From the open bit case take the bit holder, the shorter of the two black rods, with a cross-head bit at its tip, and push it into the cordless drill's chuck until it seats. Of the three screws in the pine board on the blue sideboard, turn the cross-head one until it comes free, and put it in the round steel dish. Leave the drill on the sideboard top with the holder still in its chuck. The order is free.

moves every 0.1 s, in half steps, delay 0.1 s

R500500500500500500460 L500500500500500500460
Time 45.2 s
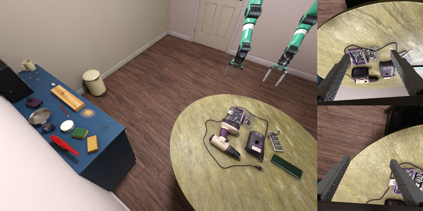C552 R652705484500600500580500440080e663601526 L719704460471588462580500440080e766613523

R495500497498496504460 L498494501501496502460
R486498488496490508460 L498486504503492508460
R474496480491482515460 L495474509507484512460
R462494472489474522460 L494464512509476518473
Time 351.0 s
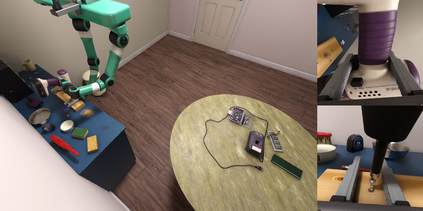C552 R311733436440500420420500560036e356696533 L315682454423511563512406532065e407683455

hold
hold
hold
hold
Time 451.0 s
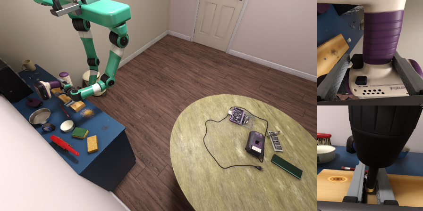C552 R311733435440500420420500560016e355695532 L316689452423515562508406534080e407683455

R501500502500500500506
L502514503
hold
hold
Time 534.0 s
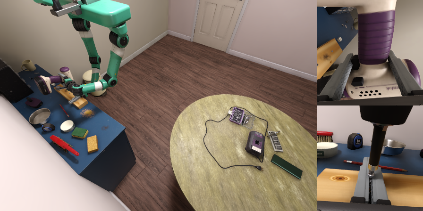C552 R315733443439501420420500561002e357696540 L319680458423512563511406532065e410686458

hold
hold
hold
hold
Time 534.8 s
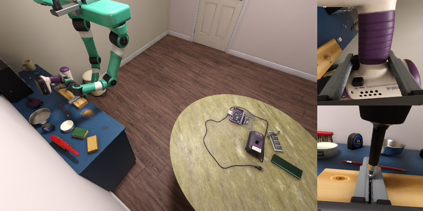C552 R315733443439501420420500561003e357696540 L319680458423512562511406532066e410686458

hold
hold
hold
hold
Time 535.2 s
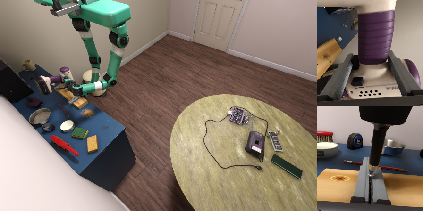C552 R315733443439501421421500561003e357696540 L319680458423512562511406532065e410686458

hold
hold
hold
hold
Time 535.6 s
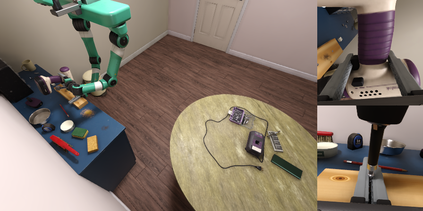C552 R315733443439500420420500561003e357696540 L319680458423512562511406532065e410686458

hold
L502530503
hold
hold
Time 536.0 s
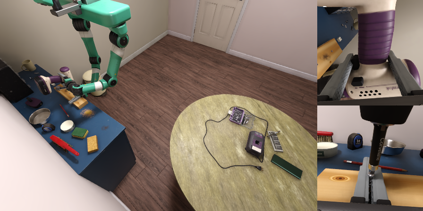C552 R315733443439501421421500561003e357696540 L319680458423512562511406532065e410686458

hold
hold
hold
hold
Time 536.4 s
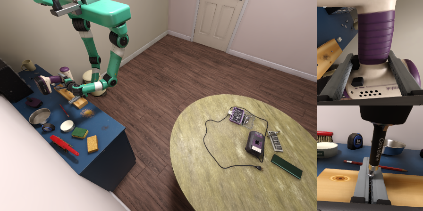C552 R315733443439501421421500561003e357696540 L319680458423512563511406532065e410686458

hold
hold
hold
hold
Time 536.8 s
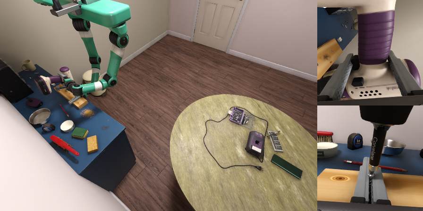C552 R315733443439501421421500561003e357696540 L319680458423512562512406532065e410686458

hold
hold
hold
hold
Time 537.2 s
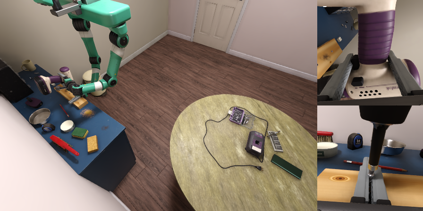C552 R315733443439501420420500561003e357696540 L319680458423512563511406531065e410686458

hold
hold
hold
hold
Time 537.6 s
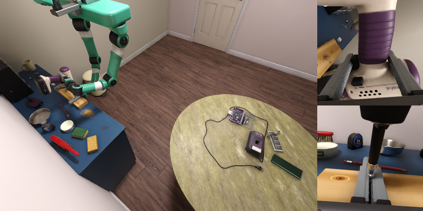C552 R315733443439501421421500561003e357696540 L319680458423512562511406531065e410686458

hold
hold
hold
hold
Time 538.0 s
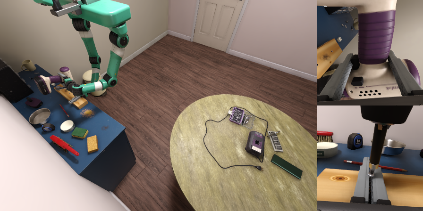C552 R315733443439501420420500561003e357696540 L319680458423512562511406532065e410686458

hold
hold
hold
hold
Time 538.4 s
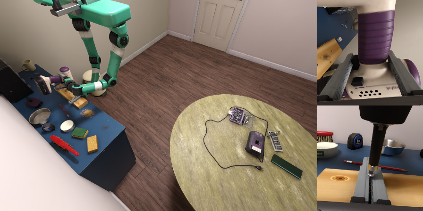C552 R315733443439501420420500561003e357696540 L319680458423512562511406531066e410686458

hold
hold
hold
hold
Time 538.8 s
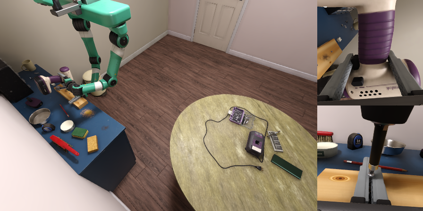C552 R315733443439501420420500561003e357696540 L319680458423512562511406532065e410686458

hold
hold
hold
hold
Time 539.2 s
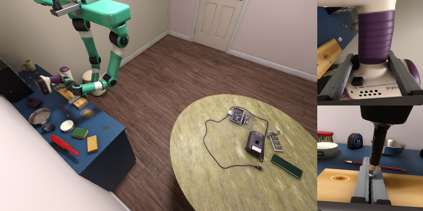C552 R315733443439501420420500561003e357696540 L319680458423512562511406532066e410686458

hold
hold
hold
hold
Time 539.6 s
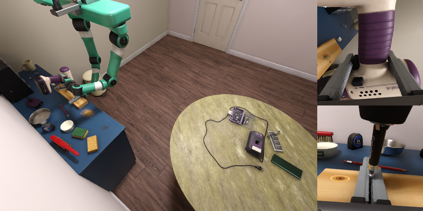C552 R315733443439501421421500561003e357696540 L319680458423511562512406531065e410686458

hold
hold
hold
hold
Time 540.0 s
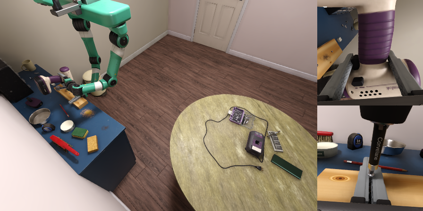C552 R315733443439501420420500561002e357696540 L319680458423512563511406531065e410686458

hold
hold
hold
hold
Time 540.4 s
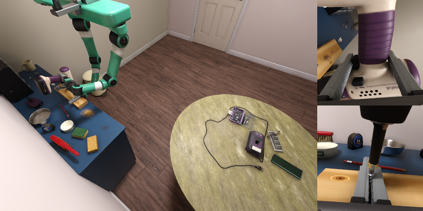C552 R315734443439501420420500561003e357696540 L319680458423512562511406532065e410686458

hold
hold
hold
hold
